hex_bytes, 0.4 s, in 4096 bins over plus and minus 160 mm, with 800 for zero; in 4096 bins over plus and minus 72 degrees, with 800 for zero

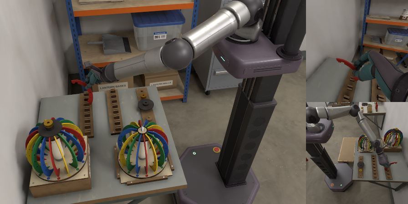R -294 858 1052, -57 82 -4, -15 -5 99, 0, tips 15 39 124, 24 53 125, 7 53 125, -9 40 60, -21 40 54. Base. Camera 991, 1 67 74, 100 -1 0

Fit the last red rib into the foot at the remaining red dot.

8208037D3800800800FFD8008008008008008008008008008017F87F0800800800800800800
